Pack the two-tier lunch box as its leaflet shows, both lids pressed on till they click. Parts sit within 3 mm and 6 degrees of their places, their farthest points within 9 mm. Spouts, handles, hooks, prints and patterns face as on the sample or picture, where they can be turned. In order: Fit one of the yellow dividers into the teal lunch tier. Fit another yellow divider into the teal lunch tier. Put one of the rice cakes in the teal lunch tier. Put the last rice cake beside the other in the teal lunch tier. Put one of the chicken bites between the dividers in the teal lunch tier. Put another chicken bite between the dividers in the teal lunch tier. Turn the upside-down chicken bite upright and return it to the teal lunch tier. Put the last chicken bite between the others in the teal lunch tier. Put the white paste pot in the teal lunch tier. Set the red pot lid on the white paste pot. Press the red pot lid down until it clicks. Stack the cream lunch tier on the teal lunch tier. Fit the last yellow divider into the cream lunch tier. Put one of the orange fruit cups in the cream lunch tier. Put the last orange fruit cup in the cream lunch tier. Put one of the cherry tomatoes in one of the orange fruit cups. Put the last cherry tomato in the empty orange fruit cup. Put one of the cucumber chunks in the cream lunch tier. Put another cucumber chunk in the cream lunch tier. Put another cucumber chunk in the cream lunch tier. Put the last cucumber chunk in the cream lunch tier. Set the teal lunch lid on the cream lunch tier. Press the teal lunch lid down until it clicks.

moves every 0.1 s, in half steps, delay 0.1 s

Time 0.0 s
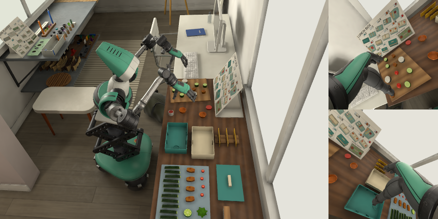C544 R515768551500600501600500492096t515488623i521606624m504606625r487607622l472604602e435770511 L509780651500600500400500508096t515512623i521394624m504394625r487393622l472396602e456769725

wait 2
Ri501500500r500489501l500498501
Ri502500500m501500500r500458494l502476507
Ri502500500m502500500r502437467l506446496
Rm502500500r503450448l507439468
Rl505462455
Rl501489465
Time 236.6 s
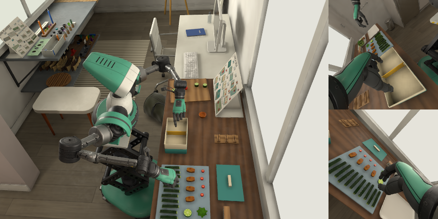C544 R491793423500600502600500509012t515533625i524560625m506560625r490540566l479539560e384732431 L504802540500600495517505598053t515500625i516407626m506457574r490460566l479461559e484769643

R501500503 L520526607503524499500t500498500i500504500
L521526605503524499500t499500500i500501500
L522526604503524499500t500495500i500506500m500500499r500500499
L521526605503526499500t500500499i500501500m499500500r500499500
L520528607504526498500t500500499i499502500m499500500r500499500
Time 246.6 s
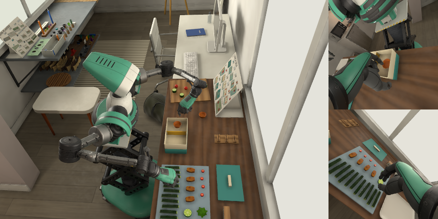C544 R491793423500600502600500509012t515533625i524560625m506560625r490540566l479539560e385732431 L519809561501600498585500552042t515492624i515414626m507457574r490460566l478461559e490772633

L585514561500466500500
L585516561500466500500e497498505
L585516561500466500500e501494498
L577528554501470498500
L561548541501476498500
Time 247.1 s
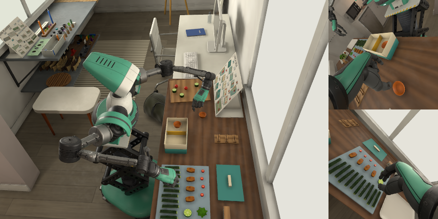C544 R491793423500600502600500509012t515533625i524560625m506560625r490540566l479539560e385732431 L541813577500600498565502576042t515492624i515414626m507457574r490460566l478461559e489772635

L540560527501484498500
L520558513499492497500
L507542504
L502522501500500500500
L500504500
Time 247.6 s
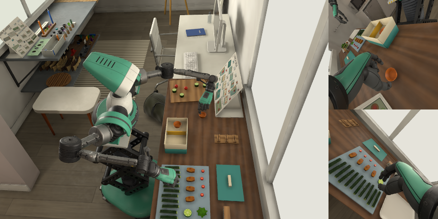C544 R491793423500600502600500509012t515533625i524560625m506560625r490540566l479539560e385732431 L549826582501600498557501582042t515492624i515414626m507457574r490460566l478461559e490777633

hold
hold
hold
L498516499501500498500
L498534496
L498542499
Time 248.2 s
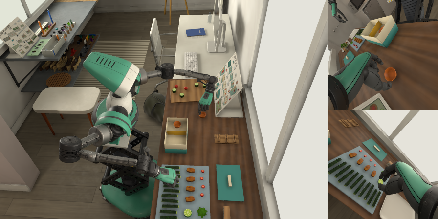C544 R491793423500600502600500509012t515533625i524560625m506560625r490540566l479539560e385732431 L548829582501600499557501582042t515492624i515414626m507457574r490460566l478461559e489778633

L500538500
L500532500e498506499
L498524499
L500512500
hold
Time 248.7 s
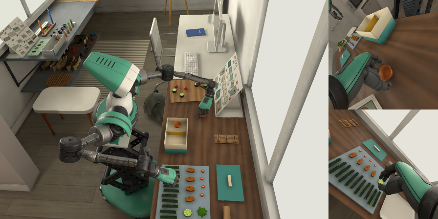C544 R491793423500600502600500509012t515533625i524560625m506560625r490540566l479539560e385732431 L548836581501600499557501582042t515492624i515414626m507457574r490460566l478461559e489780632

L500500500
Lt500497500i500502500
Lt500495500i500504500
Lt500495500i500504500
Lt500496500i500504500
Lt500497500i500505500
Lt500497500i500505500
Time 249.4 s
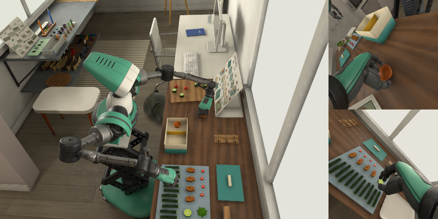C544 R491793423500600502600500509012t515533625i524560625m506560625r490540566l479539560e385732431 L548837581501600499557501582035t515487624i515418626m507457574r490460566l478461559e489781632

Lt500497500i500505500
Lt500496500i500505500
Lt500496500i500506500
Lt500498500i500503500m500500499
Lt501496499i501504499m500500497r500500498l501500498
Lt501494499i501506499r500500497
